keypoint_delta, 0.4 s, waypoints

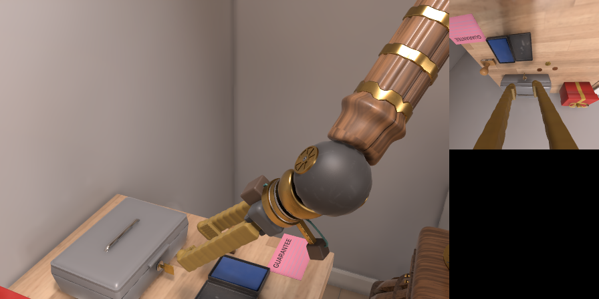R -52 526 607, -57 70 43, -45 17 -87, 50. Camera 671, -1 48 87, 100 2 0

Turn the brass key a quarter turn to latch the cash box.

done
